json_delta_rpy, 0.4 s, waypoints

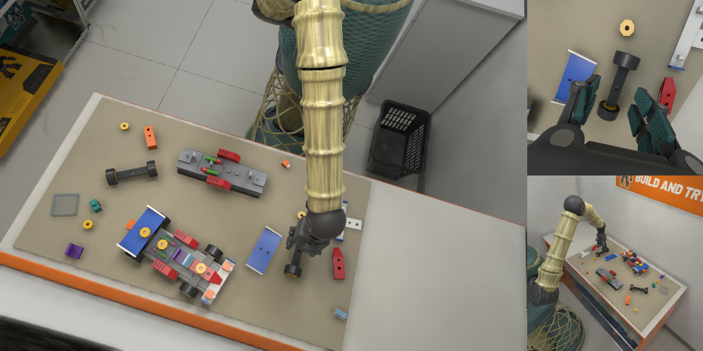R 738 51 112, -1 -1 -100, 1 100 -1, 55. Base. Camera 1020 -95 1083, -42 -1 -91, -26 96 11

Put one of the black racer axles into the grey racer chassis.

{"arm": {"position": {"x": 5.8, "y": 5.0, "z": -4.1}, "rotation": {"roll": 0.5, "pitch": -0.5, "yaw": -2.0}}, "base": {"forward": 0.1, "left": 0.0, "turn_left": 0.0}}
